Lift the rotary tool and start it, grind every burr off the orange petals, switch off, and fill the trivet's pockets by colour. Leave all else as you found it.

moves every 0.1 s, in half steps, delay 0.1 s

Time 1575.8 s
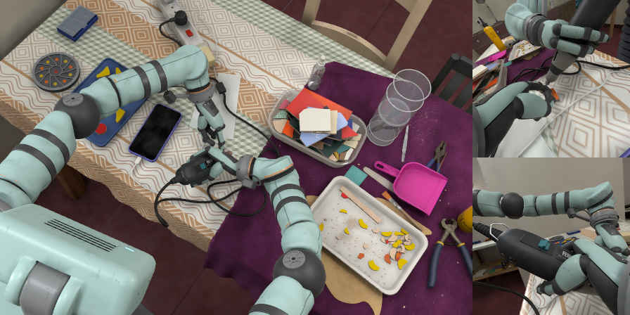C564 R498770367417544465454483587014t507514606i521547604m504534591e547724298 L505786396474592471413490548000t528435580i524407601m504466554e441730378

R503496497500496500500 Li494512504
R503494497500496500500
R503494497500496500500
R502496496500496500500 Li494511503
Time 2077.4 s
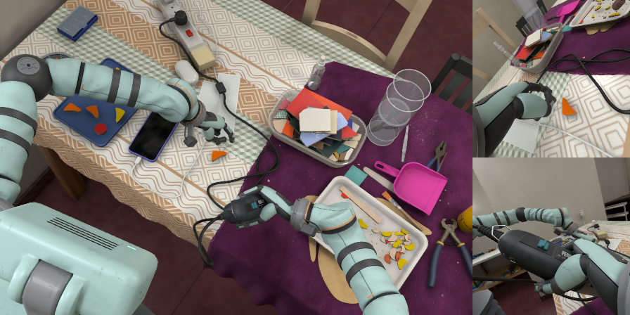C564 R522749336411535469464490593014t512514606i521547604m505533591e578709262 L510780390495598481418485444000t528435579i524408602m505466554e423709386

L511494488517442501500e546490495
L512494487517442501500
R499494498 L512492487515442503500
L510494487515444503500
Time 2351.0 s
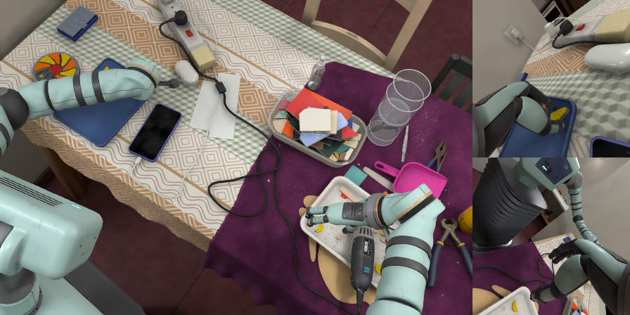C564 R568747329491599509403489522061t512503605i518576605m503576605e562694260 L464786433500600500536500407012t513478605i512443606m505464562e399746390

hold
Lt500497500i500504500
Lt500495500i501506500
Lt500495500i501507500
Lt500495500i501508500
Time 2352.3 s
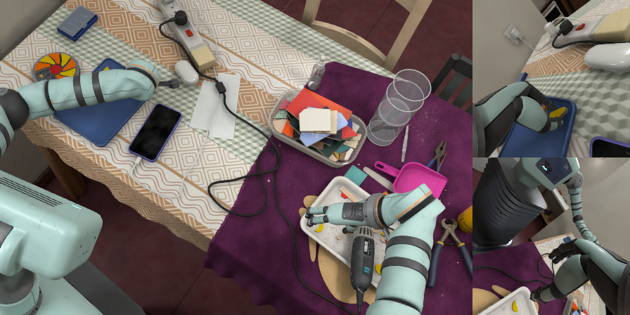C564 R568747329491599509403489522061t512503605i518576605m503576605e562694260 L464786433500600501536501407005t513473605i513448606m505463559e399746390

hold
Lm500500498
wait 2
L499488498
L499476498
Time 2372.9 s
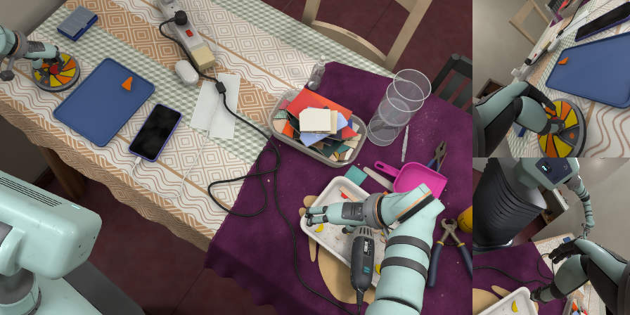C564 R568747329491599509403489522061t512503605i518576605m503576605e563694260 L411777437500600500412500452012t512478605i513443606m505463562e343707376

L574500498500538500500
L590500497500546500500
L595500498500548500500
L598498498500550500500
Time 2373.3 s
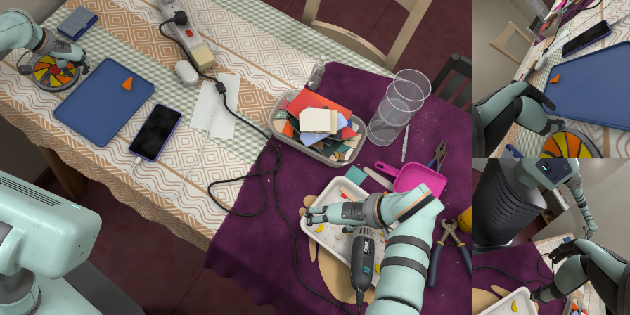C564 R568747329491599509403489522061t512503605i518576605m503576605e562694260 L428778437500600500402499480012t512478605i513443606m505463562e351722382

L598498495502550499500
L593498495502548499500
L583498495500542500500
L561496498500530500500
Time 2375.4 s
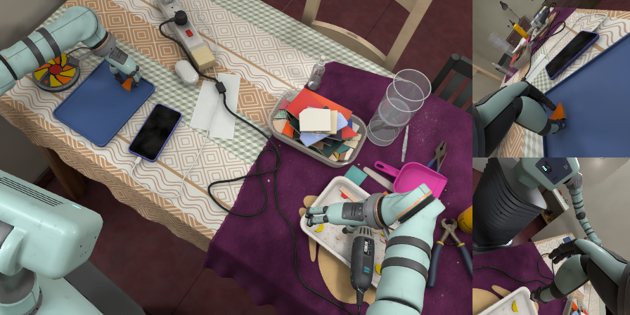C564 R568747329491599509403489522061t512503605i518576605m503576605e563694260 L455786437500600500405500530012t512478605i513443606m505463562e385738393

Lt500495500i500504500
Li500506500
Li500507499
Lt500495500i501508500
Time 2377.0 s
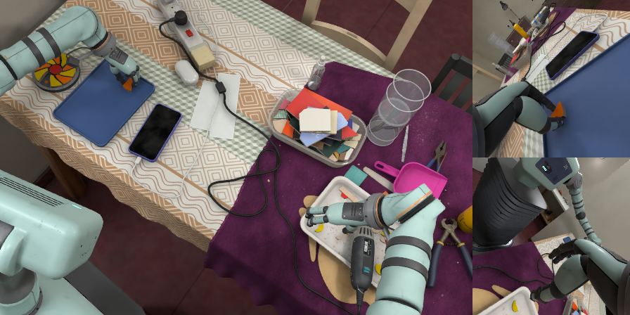C564 R568747329491599509403489522061t512503605i518576605m503576605e563694260 L455786437500600500405500530006t513473604i513447606m505463558e385738393

L499464498t500496499m500500499
L500458497
L500470497
hold
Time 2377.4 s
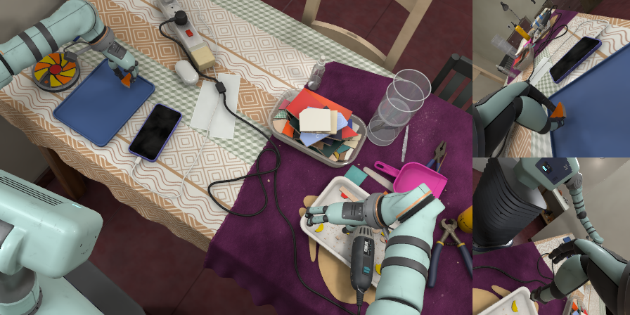C564 R568747329491599509403489522061t512503605i518576605m503576605e563694260 L455779436500600500405500530006t513474605i513448606m505463557e383735394

hold
hold
hold
L480496498500498500500
L456494498498494501500e469488495
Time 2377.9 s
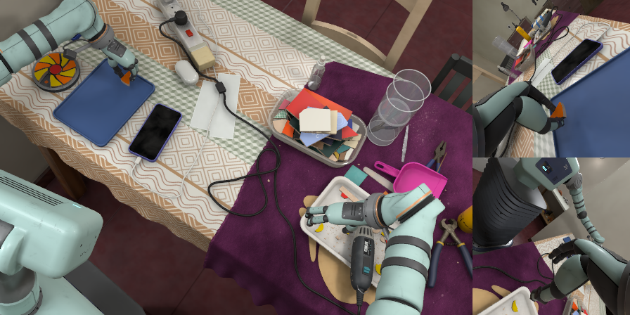C564 R568747329491599509403489522061t512503605i518576605m503576605e563694260 L455779436500600500405500530006t513474605i513448606m505463557e382734393

L426494500496492501500
L403494501493492501500
L394494498493490501500
L392492500494490502500
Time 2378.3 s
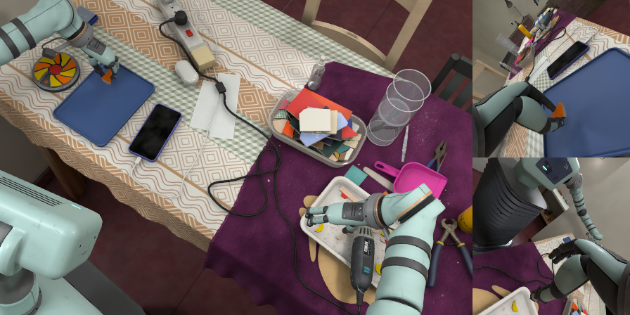C564 R568747329491599509403489522061t512503605i518576605m503576605e562694260 L440778437499600497403500525006t513474605i513448606m505463557e372731391

L392492500494490502500
L393494501493490501500
L401498500493492501500
L415504499494492502500t500495499
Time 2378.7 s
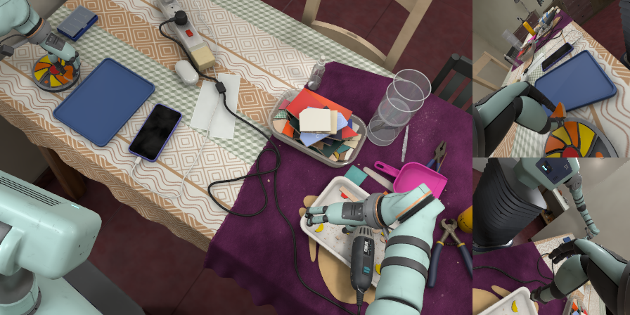C564 R568747329491599509403489522061t512503605i518576605m503576605e562694260 L414777437499600492401501516006t513474605i513448606m505463557e355725384

L443512498i501505499
L473520496498498501500
L492518496
L499508498500500503500
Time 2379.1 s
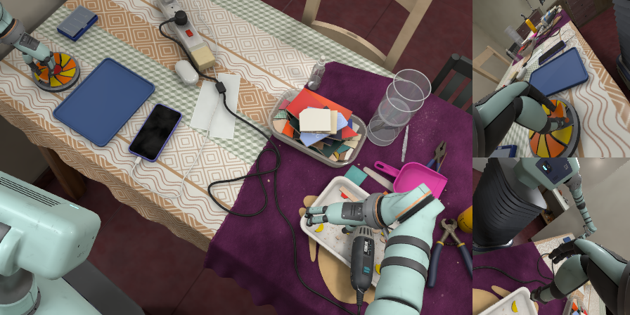C564 R568747329491599509403489522061t512503605i518576605m503576605e562694260 L404781437499599490401500513006t512474605i513448606m505463557e352725382

hold
L500498497
hold
hold
L499496498500498500500
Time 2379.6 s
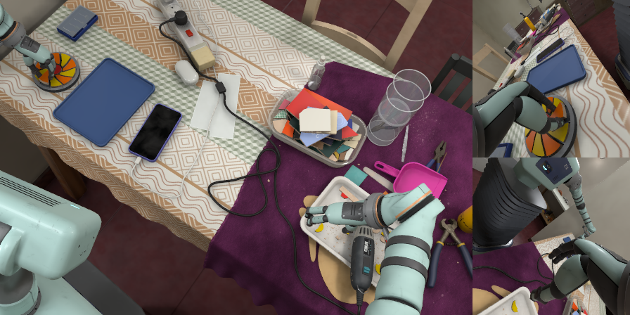C564 R568747329491599509403489522061t512503605i518576605m503576605e562694260 L404782438498599489401499513006t512474605i513448606m505463557e353726382

L499498498500494497500
L497500497
L497500497500498500500
hold
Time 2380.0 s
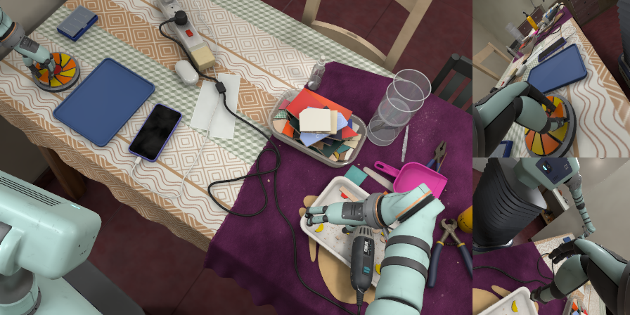C564 R568747329491599509403489522061t512503605i518576605m503576605e562694260 L403783438499599489401500510006t512474605i513448606m505463557e352727382

hold
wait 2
L502496499501498502500
hold
hold
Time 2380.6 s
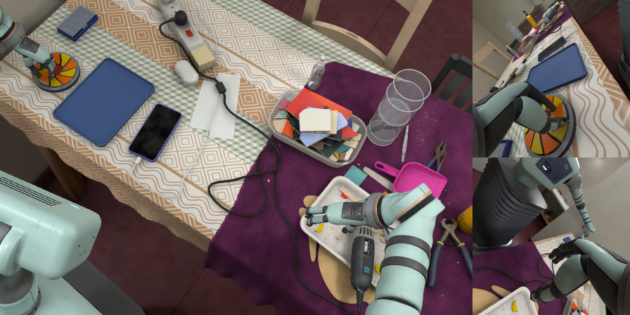C564 R568747329491599509403489522061t512503605i518576605m503576605e562694260 L403783438498599489400499509006t512474605i513448606m505463557e352726382

Lt501495498
hold
Lt501496499i500504499
Lt500499500i500501499
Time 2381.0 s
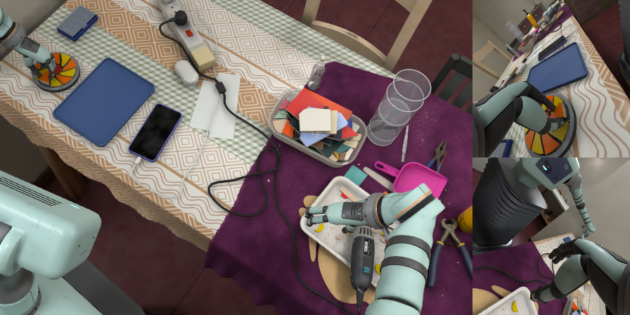C564 R568747329491599509403489522061t512503605i518576605m503576605e562694260 L403783438498599489400499509006t513474604i513448606m505463557e352726382

Lt500501501i500499500
Lt500501500
Lt500502500i500498500
Lt500502500i500497500
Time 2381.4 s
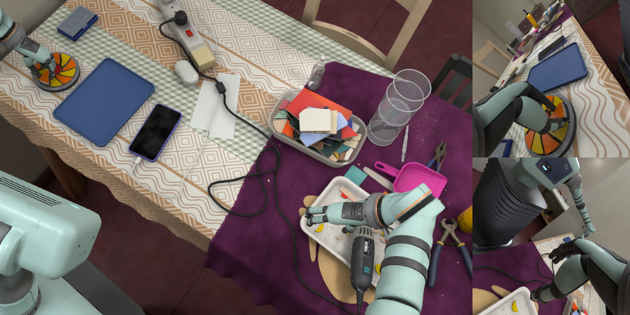C564 R568747329491599509403489522061t512503605i518576605m503576605e562694260 L403783438498599489400499509008t513476605i513446606m505463557e352726382

Lt500504500i500496500
Lt500502500m500500502
Lm500501503
Lt500499500i499500500m500501503
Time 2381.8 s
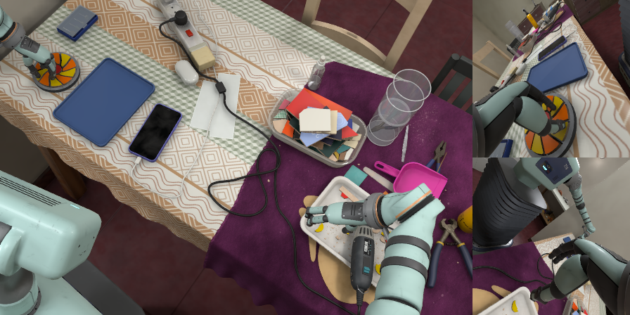C564 R568747329491599509403489522061t512503605i518576605m503576605e562694260 L403783438498599489400499509013t512479605i513443606m505463557e352726382

Lm500500503
Li500501499
hold
Lm500500501
Lm500500501
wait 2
L499486498
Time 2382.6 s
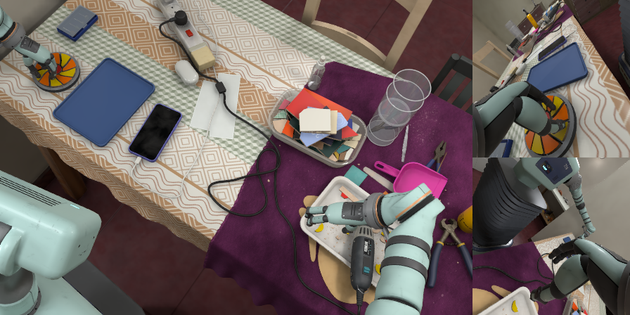C564 R568747329491599509403489522061t512503605i518576605m503576605e562694260 L403783438498599489400499509012t513478605i513443605m505464562e352726382

L499472498
L499460496
L499456496
L500470497
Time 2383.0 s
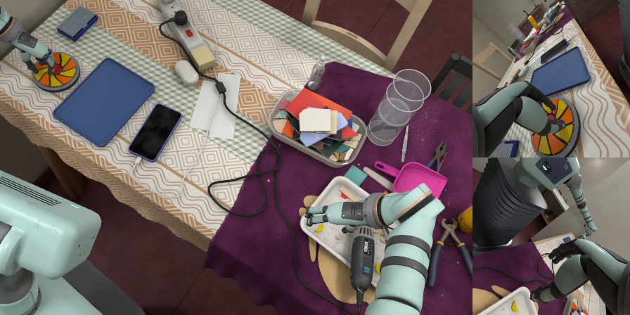C564 R568747329491599509403489522061t512503605i518576605m503576605e562694260 L403776438498599490400499509012t513478605i513443605m505464562e351722382

hold
hold
hold
L504490505502494499500t500506500i500495500
L510480515504486499500t500511500i500489500
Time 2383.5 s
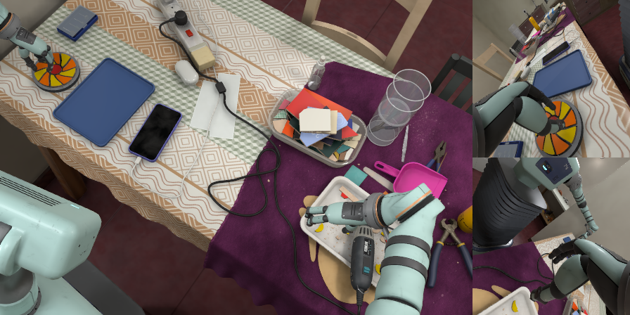C564 R568747329491599509403489522061t512503605i518576605m503576605e562694260 L403775438498599489400499509012t513478605i513443605m505464562e351722382

L517468530508472501500t500516500i500484500
L524458540510462502500t500517500i499483500e506476508
L528454545511458501500i500488500e508474509
L528456545510458499500i500494500e511480509
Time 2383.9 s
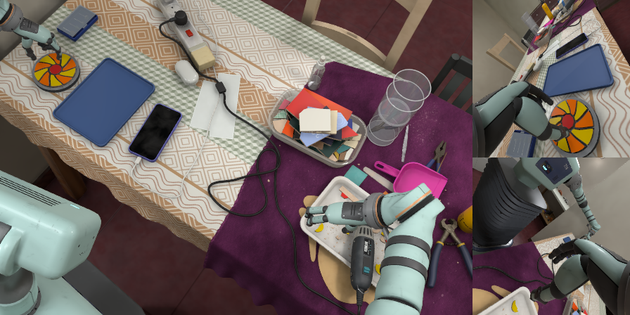C564 R568747329491599509403489522061t512503605i518576605m503576605e562694260 L408768446499600495401499486039t512495605i512425605m505464562e352717383

L521464534508468501500
L514474520507480499500
L506486508504490499500
L500494500
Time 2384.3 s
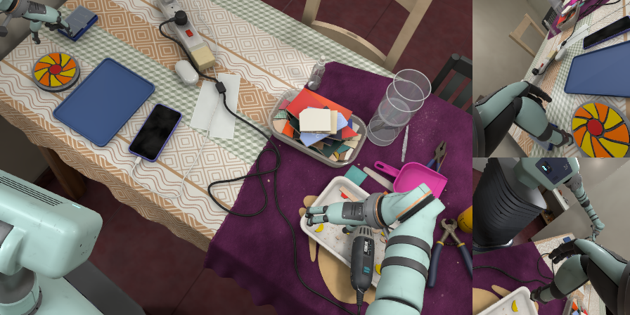C564 R568747329491599509403489522061t512503605i518576605m503576605e563694260 L412762453500600500406500466045t512500605i513421605m505464562e353714384

hold
hold
hold
hold
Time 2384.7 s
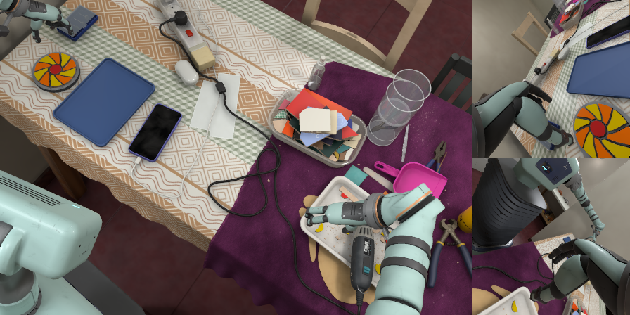C564 R568747329491599509403489522061t512503605i518576605m503576605e562694260 L412762453500600500406500465045t512500605i513421605m505464562e353714384

hold
hold
hold
hold
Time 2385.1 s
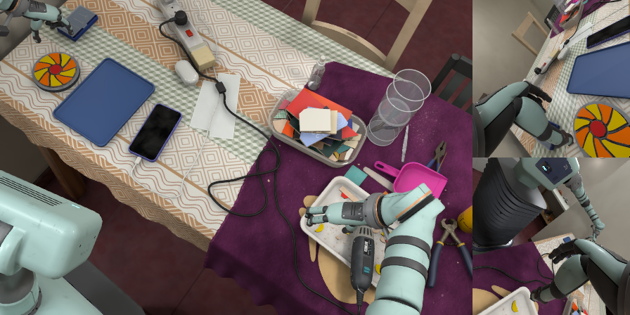C564 R568747329491599509403489522061t512503605i518576605m503576605e562694260 L412762453500600500406500465045t512500605i513421605m505464562e353714384

done
